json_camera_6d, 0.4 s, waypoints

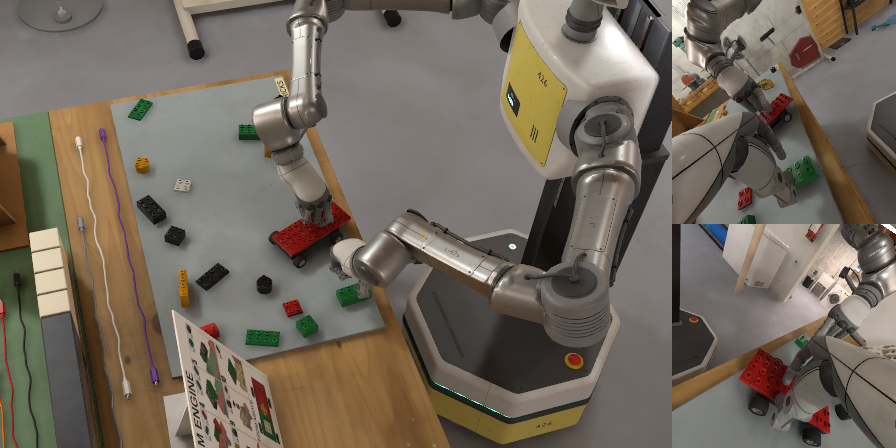R -48 -12 1938, -4 65 76, 62 61 -50, 7, tips 17 34 121, 19 66 122, 7 49 68, -11 47 61. L 36 114 1823, -4 64 77, 44 70 -56, 9, tips 17 -33 122, 19 -69 124, 7 -47 80, -11 -43 71. Base. Camera 1518, 4 -65 -76
{"right": {"position": [-0.048, -0.012, 1.938], "rotation": [0.782, -0.452, 0.430, 0.622, 0.606, -0.495], "gripper": 0.007, "thumb": [0.017, 0.034, 0.121], "index": [0.019, 0.066, 0.122], "middle": [0.007, 0.049, 0.068], "ring": [-0.011, 0.047, 0.061]}, "left": {"position": [0.036, 0.114, 1.823], "rotation": [0.896, -0.317, 0.312, 0.443, 0.698, -0.562], "gripper": 0.009, "thumb": [0.017, -0.033, 0.122], "index": [0.019, -0.069, 0.124], "middle": [0.007, -0.047, 0.080], "ring": [-0.011, -0.043, 0.071]}, "base": [0.000, 0.000, 0.000]}

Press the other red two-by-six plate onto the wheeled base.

{"right": {"position": [-0.049, -0.012, 1.940], "rotation": [0.778, -0.458, 0.430, 0.627, 0.606, -0.489], "gripper": 0.000, "thumb": [0.018, 0.043, 0.120], "index": [0.019, 0.058, 0.120], "middle": [0.007, 0.049, 0.068], "ring": [-0.011, 0.046, 0.061]}, "left": {"position": [0.035, 0.115, 1.823], "rotation": [0.896, -0.318, 0.311, 0.443, 0.698, -0.563], "gripper": 0.009, "thumb": [0.017, -0.033, 0.123], "index": [0.018, -0.069, 0.124], "middle": [0.007, -0.047, 0.081], "ring": [-0.011, -0.043, 0.071]}, "base": [0.000, 0.000, 0.000]}
